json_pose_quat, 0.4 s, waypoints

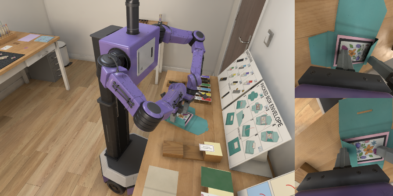R 331 -40 33, 0 0 -100, 11 99 0, 0. L 366 75 21, -3 -34 -94, -11 -93 34, 0. Base. Camera 541 -828 813, -34 71 -62, 89 45 3
{"right": {"position": [0.331, -0.040, 0.033], "rotation": [0.001, 0.056, 0.998, 0.001], "gripper": 0.000}, "left": {"position": [0.366, 0.075, 0.021], "rotation": [0.173, 0.983, -0.055, -0.008], "gripper": 0.000}, "base": [0.000, 0.000, 0.000]}

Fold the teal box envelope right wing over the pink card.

{"right": {"position": [0.337, -0.003, 0.024], "rotation": [0.000, 0.057, 0.998, 0.002], "gripper": 0.004}, "left": {"position": [0.366, 0.075, 0.016], "rotation": [0.173, 0.983, -0.054, -0.008], "gripper": 0.005}}
